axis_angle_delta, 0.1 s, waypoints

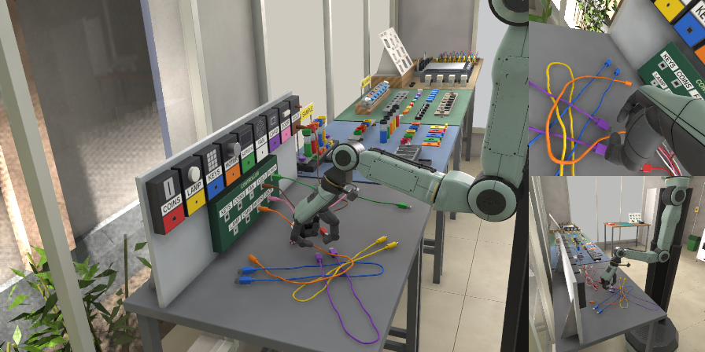R 382 -312 885, -18 -2 -98, 92 -37 -16, 13, tips 22 34 129, 23 79 131, 8 52 89, -14 48 80. Base. Camera 831 767 1550, -26 -89 -36, -95 31 -8

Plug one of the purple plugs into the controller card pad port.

position: 0.8 1.6 -0.7; rotation: 0.82 -0.58 0.00 10.9; thumb: 0.0 0.0 0.0; index: 0.0 0.0 0.0; middle: 0.0 0.0 0.0; ring: 0.0 0.0 0.0
base: 0.0 0.0 0.0
